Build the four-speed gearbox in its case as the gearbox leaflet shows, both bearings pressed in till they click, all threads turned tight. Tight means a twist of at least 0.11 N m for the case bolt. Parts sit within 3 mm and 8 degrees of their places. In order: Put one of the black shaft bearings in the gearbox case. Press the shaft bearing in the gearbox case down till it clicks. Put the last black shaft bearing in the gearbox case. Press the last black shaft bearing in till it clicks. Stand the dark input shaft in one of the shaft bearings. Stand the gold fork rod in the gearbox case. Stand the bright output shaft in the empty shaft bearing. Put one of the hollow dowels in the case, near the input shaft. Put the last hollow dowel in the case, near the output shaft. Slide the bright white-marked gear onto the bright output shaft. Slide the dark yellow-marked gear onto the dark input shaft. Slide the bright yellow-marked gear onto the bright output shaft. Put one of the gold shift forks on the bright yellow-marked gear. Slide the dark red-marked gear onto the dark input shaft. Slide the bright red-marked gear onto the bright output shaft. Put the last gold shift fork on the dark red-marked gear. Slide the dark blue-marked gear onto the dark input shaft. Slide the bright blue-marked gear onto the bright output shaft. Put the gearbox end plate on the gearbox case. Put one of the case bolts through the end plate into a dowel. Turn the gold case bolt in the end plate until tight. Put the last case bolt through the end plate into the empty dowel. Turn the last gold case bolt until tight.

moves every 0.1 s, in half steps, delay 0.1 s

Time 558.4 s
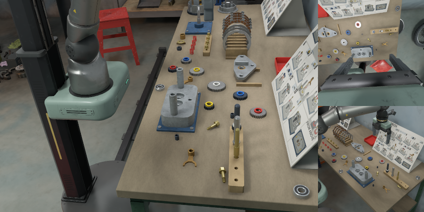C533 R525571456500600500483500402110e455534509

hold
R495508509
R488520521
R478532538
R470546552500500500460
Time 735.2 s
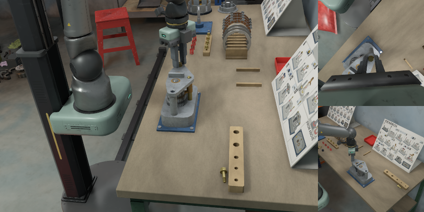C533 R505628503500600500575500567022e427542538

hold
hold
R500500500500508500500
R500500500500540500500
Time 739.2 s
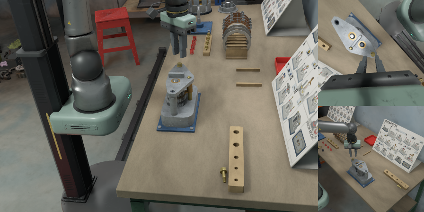C533 R506618499499600499434500575024e429542539

R521514408492430507500
R523522396490420506500
R525526397489418503500
R524530398487420502500e516514424
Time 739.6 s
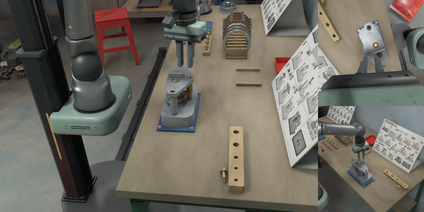C533 R511622479497600492405500531020e434543522

R525536397488422500500
R522540397489422498500
R523542400488422497500
R522540402487424495500
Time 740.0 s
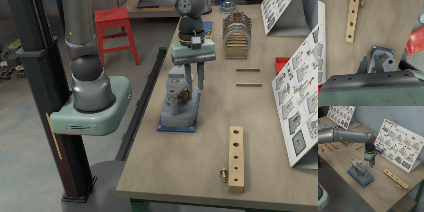C533 R516630457504599484404500471020e437548504

R522540402491424492500e490534418
R522540402491424492500e485544406
R522540402492426491500e481552401
R523538405494426490500e479566396
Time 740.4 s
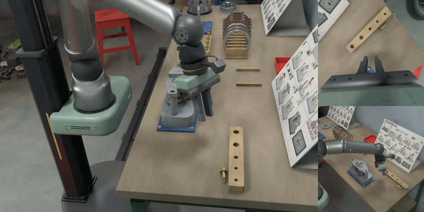C533 R521639435519597484436500423020e434557484

R520538405494428490500e479578396
R517534422496440491500
R514526439498452492500
R511516458499468495500
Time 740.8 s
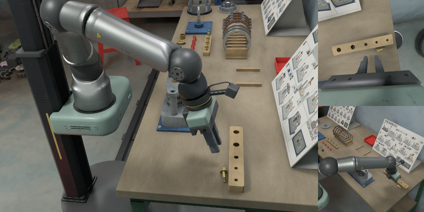C533 R525647416531595494481500402020e431574464

R506510473498480496500
R503504490
hold
R500500500500500500500
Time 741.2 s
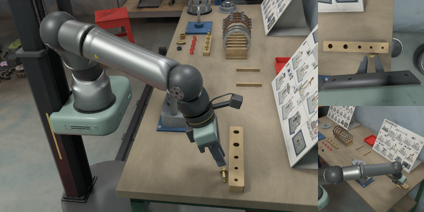C533 R526649411534594498494500400020e431578461

R500500500
R502504501
R503518502500498500500
R503536502500494500500
